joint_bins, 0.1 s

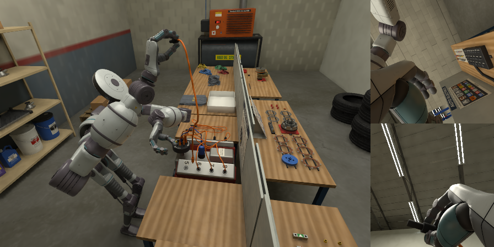R joints 145 69 -75 105 119 15 -4, 616 -273 1019, 68 68 26, -19 -18 97, 13, tips 22 39 153, 36 72 155, 10 72 154. L joints 102 11 -65 123 -146 52 145, 564 -323 502, 85 -50 -15, 50 86 0, 50, tips 21 -23 153, 34 -93 154, 9 -93 154. Torso joints 458. Base. Camera 809 -1121 1148, -16 84 -52, 99 16 -4

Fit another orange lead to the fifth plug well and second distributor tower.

128 128 128 128 129 128 127 0 128 128 128 128 128 128 128 128 128 129 135 126 124 142 113 117 101 128 126 128 128 130 128 128 129 128 128 128 128 128
